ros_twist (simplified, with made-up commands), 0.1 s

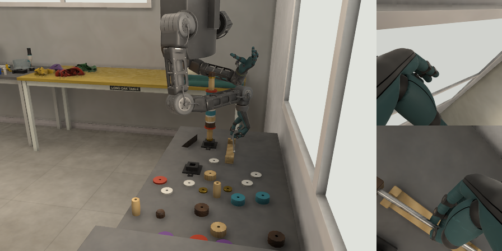R 238 5 94, -53 -28 -80, 75 27 -60, 2, tips 15 38 124, 23 55 125, 6 55 125, -10 42 56. L 207 154 492, -18 -76 63, -96 -2 -29, 96, tips 15 12 123, 21 -106 124, 4 -106 125, -13 -107 122. Base. Camera 755 -1450 695, -45 83 -34, 88 48 1

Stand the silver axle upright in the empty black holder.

right_twist: {linear: {x: 0.083, y: -0.146, z: 0.084}, angular: {x: -0.23, y: -0.41, z: 0.46}}
right_gripper: {position: 0.000}
right_thumb: {thumb_x: 0.000, thumb_y: 0.000, thumb_z: 0.000}
right_index: {index_x: 0.000, index_y: 0.000, index_z: 0.000}
right_middle: {middle_x: 0.000, middle_y: 0.000, middle_z: 0.000}
right_ring: {ring_x: 0.000, ring_y: 0.000, ring_z: 0.000}
left_twist: {linear: {x: 0.000, y: 0.000, z: 0.000}, angular: {x: 0.00, y: 0.00, z: 0.00}}
left_gripper: {position: 0.096}
left_thumb: {thumb_x: 0.000, thumb_y: 0.000, thumb_z: 0.000}
left_index: {index_x: 0.000, index_y: 0.000, index_z: 0.000}
left_middle: {middle_x: 0.000, middle_y: 0.000, middle_z: 0.000}
left_ring: {ring_x: 0.000, ring_y: 0.000, ring_z: 0.000}
cmd_vel: {linear: {x: 0.000, y: 0.000}, angular: {z: 0.00}}
